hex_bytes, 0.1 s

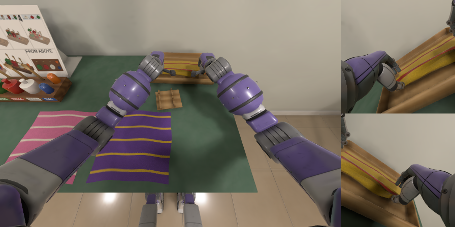R 161 411 514, 2 91 42, 3 -42 91, 33, tips 15 23 124, 21 70 125, 4 71 126, -13 71 122. L -51 408 522, 2 91 42, -3 42 -91, 33, tips 15 -23 124, 21 -70 125, 4 -71 125, -12 -71 122. Base. Head 0 60. Camera 453, 0 87 50, 100 0 0

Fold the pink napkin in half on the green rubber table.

80180A7CE81C8007FEA868008008008008008008008008008008008008027FA7D27E78037FFA8E800800800800800800800800800800800800800800800800800
